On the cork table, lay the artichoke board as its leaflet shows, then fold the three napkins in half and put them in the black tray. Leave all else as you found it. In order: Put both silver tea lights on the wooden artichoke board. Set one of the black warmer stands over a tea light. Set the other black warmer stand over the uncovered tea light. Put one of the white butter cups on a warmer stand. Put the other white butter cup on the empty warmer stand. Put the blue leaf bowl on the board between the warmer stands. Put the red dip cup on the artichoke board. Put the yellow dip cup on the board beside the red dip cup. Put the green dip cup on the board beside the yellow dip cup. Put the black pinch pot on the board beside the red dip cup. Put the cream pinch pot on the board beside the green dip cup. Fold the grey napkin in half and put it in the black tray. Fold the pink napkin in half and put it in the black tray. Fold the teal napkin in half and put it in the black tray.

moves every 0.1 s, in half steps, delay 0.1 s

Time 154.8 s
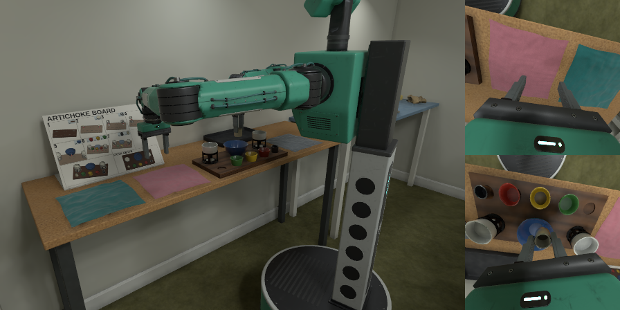C520 R505592578500600500447500415035e556538657 L428597515500600500423500436068e468531431

R456502410500502500500
R456502410
R456512412498502502500
R459526417
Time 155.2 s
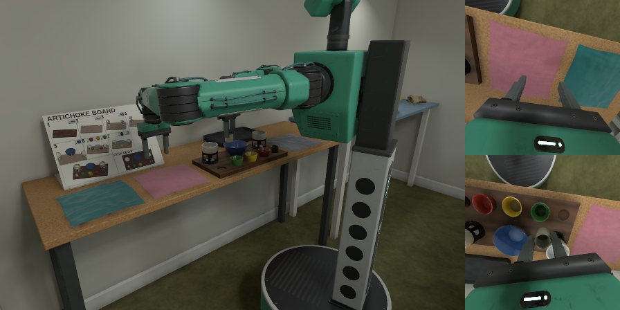C520 R495592559501600501446501416035e542538640 L428597515500600499423500436068e468531431

R470554440e470524438
R482576464e483532456
R496582484e497538480
R502576498
